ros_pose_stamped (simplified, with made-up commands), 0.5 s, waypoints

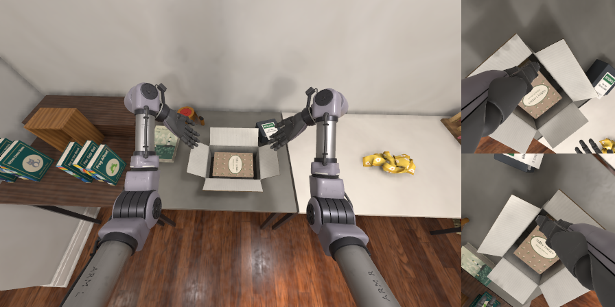R 660 -137 338, 3 99 -16, 7 -16 -98, 28, tips 56 104 75, 30 143 97, 5 150 106, -20 145 98, -44 121 88. L 666 105 343, -3 -99 -15, -8 -15 99, 30, tips 56 -104 74, 30 -143 97, 5 -153 102, -20 -145 97, -44 -123 85. Base. Head 0 58. Camera 229 0 837, 53 0 -85, 0 -100 0
right_pose: {position: {x: 0.6599, y: -0.1370, z: 0.3385}, orientation: {x: -0.760, y: -0.017, z: -0.036, w: 0.649}}
right_gripper: {position: 0.0277}
right_thumb: {thumb_x: 0.0557, thumb_y: 0.1038, thumb_z: 0.0746}
right_index: {index_x: 0.0303, index_y: 0.1429, index_z: 0.0971}
right_middle: {middle_x: 0.0050, middle_y: 0.1500, middle_z: 0.1063}
right_ring: {ring_x: -0.0201, ring_y: 0.1446, ring_z: 0.0978}
right_little: {little_x: -0.0439, little_y: 0.1205, little_z: 0.0875}
left_pose: {position: {x: 0.6658, y: 0.1046, z: 0.3428}, orientation: {x: 0.758, y: -0.040, z: 0.014, w: 0.651}}
left_gripper: {position: 0.0296}
left_thumb: {thumb_x: 0.0556, thumb_y: -0.1037, thumb_z: 0.0742}
left_index: {index_x: 0.0303, index_y: -0.1433, index_z: 0.0969}
left_middle: {middle_x: 0.0050, middle_y: -0.1534, middle_z: 0.1020}
left_ring: {ring_x: -0.0201, ring_y: -0.1448, ring_z: 0.0974}
left_little: {little_x: -0.0445, little_y: -0.1229, little_z: 0.0847}
base: {forward: 0.0000, left: 0.0000, turn_left: 0.000}
head: {pan: 0.000, tilt: 1.012}

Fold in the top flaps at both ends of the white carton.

right_pose: {position: {x: 0.6151, y: -0.2217, z: 0.2990}, orientation: {x: -0.651, y: -0.086, z: -0.082, w: 0.750}}
right_gripper: {position: 0.0278}
right_index: {index_x: 0.0298, index_y: 0.1426, index_z: 0.0973}
right_middle: {middle_x: 0.0050, middle_y: 0.1533, middle_z: 0.1021}
right_ring: {ring_x: -0.0196, ring_y: 0.1440, ring_z: 0.0981}
right_little: {little_x: -0.0446, little_y: 0.1221, little_z: 0.0851}
left_pose: {position: {x: 0.6280, y: 0.1933, z: 0.3009}, orientation: {x: 0.650, y: -0.104, z: 0.059, w: 0.751}}
left_gripper: {position: 0.0297}
left_index: {index_x: 0.0301, index_y: -0.1433, index_z: 0.0969}
left_middle: {middle_x: 0.0050, middle_y: -0.1530, middle_z: 0.1023}
left_little: {little_x: -0.0442, little_y: -0.1239, little_z: 0.0840}
head: {pan: 0.003, tilt: 1.013}
